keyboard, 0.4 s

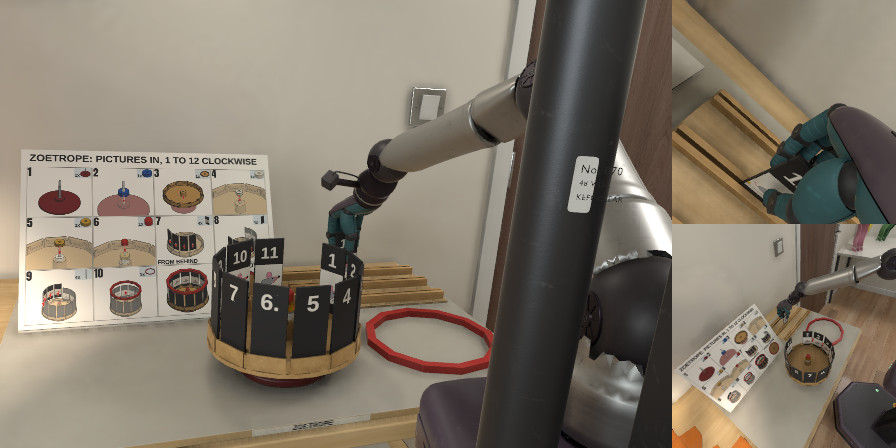R 40 369 1142, 0 100 0, -47 0 88, 17, tips 15 31 125, 21 63 126, 4 63 125, -12 64 121, -27 65 109. Base. Camera 460, 2 26 97, 100 -8 0

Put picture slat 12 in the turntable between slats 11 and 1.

> f14 s1
